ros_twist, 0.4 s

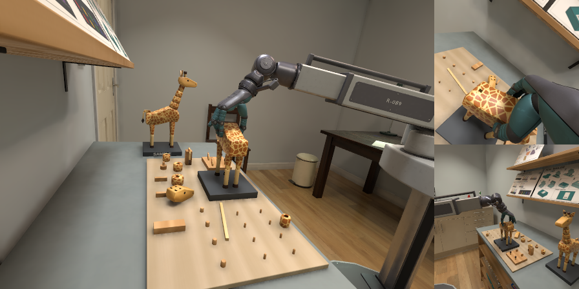R 723 70 198, -6 5 -100, 90 43 -4, 51, tips 15 14 122, 21 80 123, 4 79 123, -13 78 119, -28 101 99. Camera 732 745 354, 4 -96 -28, -99 -7 10

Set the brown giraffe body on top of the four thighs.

twist: {linear: {x: -0.001, y: 0.000, z: -0.003}, angular: {x: 0.00, y: 0.00, z: 0.00}}
gripper: {position: 0.058}
thumb: {thumb_x: 0.001, thumb_y: -0.059, thumb_z: 0.008}
index: {index_x: 0.000, index_y: 0.036, index_z: 0.000}
middle: {middle_x: 0.000, middle_y: 0.029, middle_z: 0.002}
ring: {ring_x: -0.001, ring_y: 0.019, ring_z: 0.002}
little: {little_x: 0.000, little_y: 0.002, little_z: 0.000}
